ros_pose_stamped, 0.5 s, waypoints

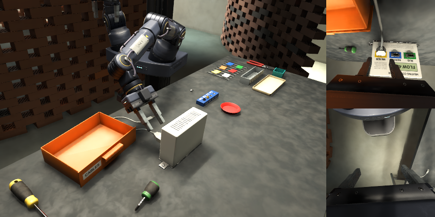R 377 3 309, 0 0 -100, 0 100 0, 110. L 718 473 101, 18 74 -65, -97 25 2, 46. Camera 1270 769 566, -75 -37 -54, -48 88 6
right_pose: {position: {x: 0.3774, y: 0.0028, z: 0.3088}, orientation: {x: 0.000, y: -1.000, z: 0.001, w: 0.001}}
right_gripper: {position: 0.1100}
left_pose: {position: {x: 0.7182, y: 0.4734, z: 0.1007}, orientation: {x: -0.556, y: 0.720, z: 0.262, w: 0.324}}
left_gripper: {position: 0.0459}

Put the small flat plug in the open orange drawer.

right_pose: {position: {x: 0.3773, y: 0.0029, z: 0.3089}, orientation: {x: 0.000, y: -1.000, z: 0.000, w: 0.000}}
left_pose: {position: {x: 0.7118, y: 0.4501, z: 0.1214}, orientation: {x: -0.440, y: 0.826, z: 0.223, w: 0.273}}
